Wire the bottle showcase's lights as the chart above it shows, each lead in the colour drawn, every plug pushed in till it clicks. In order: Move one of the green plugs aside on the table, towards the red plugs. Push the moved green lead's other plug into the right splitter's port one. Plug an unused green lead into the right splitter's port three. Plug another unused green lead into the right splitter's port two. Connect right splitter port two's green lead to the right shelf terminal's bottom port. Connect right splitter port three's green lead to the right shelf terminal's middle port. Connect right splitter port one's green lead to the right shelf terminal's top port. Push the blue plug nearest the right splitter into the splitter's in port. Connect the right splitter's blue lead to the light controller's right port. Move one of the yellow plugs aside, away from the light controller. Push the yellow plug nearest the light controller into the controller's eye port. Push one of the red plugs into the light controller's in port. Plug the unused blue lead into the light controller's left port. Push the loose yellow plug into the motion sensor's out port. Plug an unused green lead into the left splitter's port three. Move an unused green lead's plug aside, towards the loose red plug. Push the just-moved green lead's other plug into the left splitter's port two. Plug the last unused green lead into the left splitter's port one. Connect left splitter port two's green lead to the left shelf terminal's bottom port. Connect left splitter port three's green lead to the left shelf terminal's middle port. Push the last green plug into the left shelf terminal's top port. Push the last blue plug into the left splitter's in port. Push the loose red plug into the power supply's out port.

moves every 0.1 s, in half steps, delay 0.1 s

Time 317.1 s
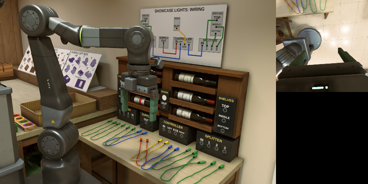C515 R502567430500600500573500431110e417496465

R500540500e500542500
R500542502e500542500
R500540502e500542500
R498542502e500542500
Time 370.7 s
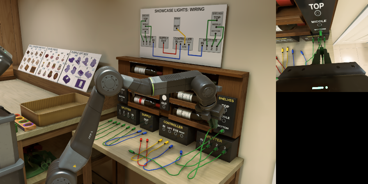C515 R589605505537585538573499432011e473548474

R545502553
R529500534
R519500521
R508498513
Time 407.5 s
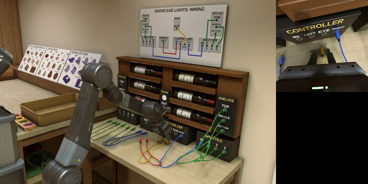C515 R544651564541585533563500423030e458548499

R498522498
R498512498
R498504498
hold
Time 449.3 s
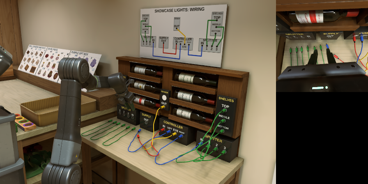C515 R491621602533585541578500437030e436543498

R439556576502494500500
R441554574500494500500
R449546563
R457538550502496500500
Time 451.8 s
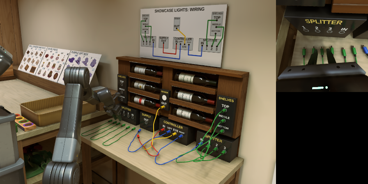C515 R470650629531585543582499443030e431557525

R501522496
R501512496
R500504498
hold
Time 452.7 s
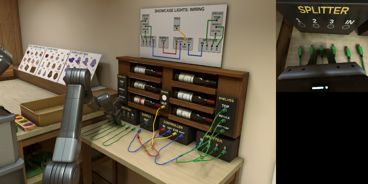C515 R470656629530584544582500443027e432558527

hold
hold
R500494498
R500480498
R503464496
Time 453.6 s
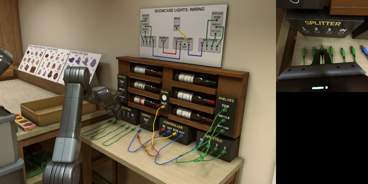C515 R471645629530585544582501443011e432555523

R540482506500522500500
R533520507500516500500
R521532507500508498500
R510522503
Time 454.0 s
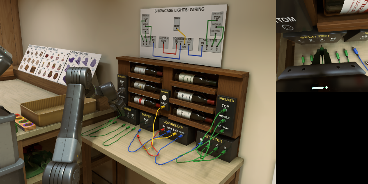C515 R479641630535585539573501432011e434557525

R502512500
R502504498
hold
hold
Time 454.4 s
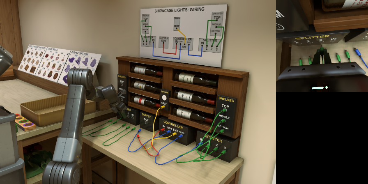C515 R480644631537585539573500431011e434559527

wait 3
R500498500
R504498503
R505500505
R507500505
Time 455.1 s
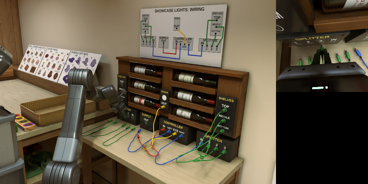C515 R480645631537585539573500431011e434559528

R507498505
R507498505
R507498505
R507498505
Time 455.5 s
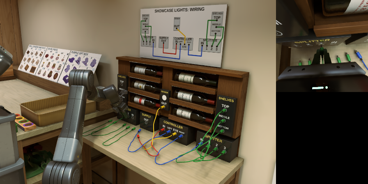C515 R482645633537585539573500431011e435560529

R507496505
R507496507
R509496507
R511496510
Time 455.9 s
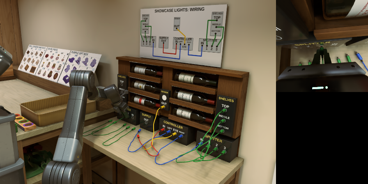C515 R483645634536585538572500431011e436561530

hold
R507498505
hold
hold
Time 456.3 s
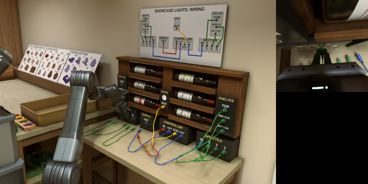C515 R484645635536585538573500431011e436562531

R504496503502500498519
R502496500
hold
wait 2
R500500498500500500500
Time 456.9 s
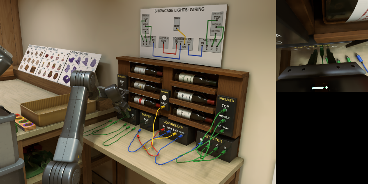C515 R484645635536585539572500431030e436562531

hold
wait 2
R495480493
R486464488
R465452491500492500500
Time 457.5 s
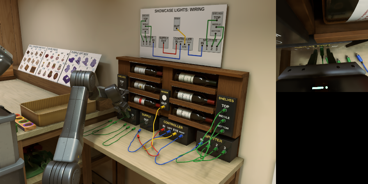C515 R484645635536585538572500431030e436561531

R444456498500482500500
R422474509500474500500
R409496517500468500500
R416512520500474500500
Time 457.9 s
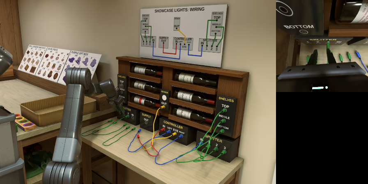C515 R472636635532585542580500440030e432557526

R435518515502482500500
R454518508500490502500
R473512504500496502500
R486508502500498500500
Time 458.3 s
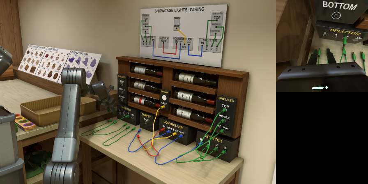C515 R458639639525585547588500452030e427558527

R494504499
hold
hold
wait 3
R496512499
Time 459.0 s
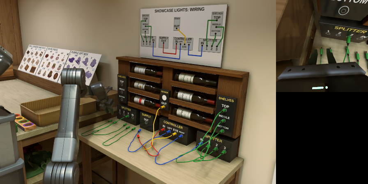C515 R456641639525585547588500453030e426558527

R493528503
R493544505
R496550501
R498546500
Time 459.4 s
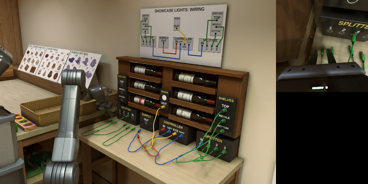C515 R455648641525585546588500453030e426560530

R500534498
R500522498
R501512496
hold
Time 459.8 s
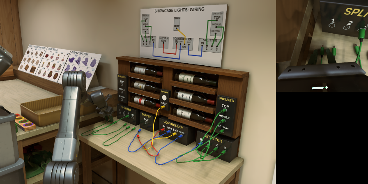C515 R454655641525585547588500453030e426563533

R500500498
hold
hold
R498498498502500500470
hold
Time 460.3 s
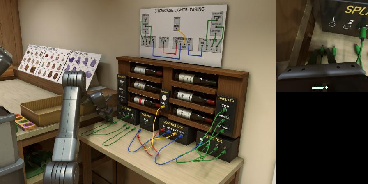C515 R454656641525585547588500453030e426563533

R500496498
hold
hold
hold
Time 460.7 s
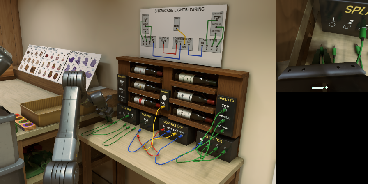C515 R454656641525585547588500453012e426563533

R501496496
R501480494
R503460490
R506440485500502500500
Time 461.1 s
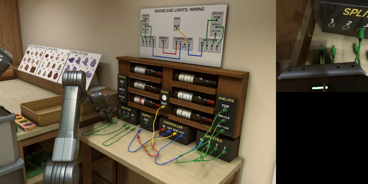C515 R455654640525585547588500453012e426562532

R509430477500506500500
R520436456500522500500
R529454435498538500500
R533480426498550500500
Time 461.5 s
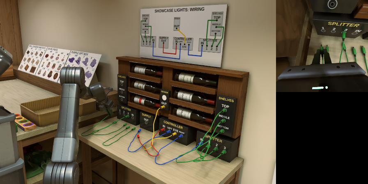C515 R458640633530585544582501443012e426556525

R533500424500554500500
R535510424500554500500
R535512424500554500500
R533512424500554500500
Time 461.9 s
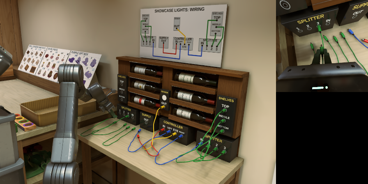C515 R465640617544585529555501416012e426552518

R531512424498554500500
R533510424498556500500
R533512424500556500500
R531520424500554500500
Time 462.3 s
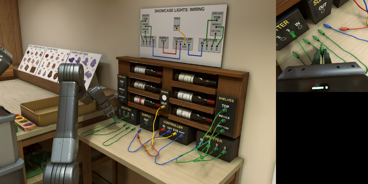C515 R472643602552585509517501401012e427551516

R528528429500550500500
R521538450498534500500
R510546473498518500500
R503540490
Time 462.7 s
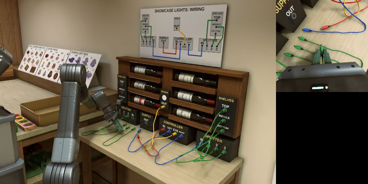C515 R477650589552585493486500401012e429552517

R501524496
R500510498
hold
hold
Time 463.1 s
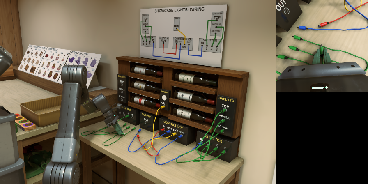C515 R478655589552585492485500401012e430553520

hold
R500498498502500500518
hold
R500498498500500500500
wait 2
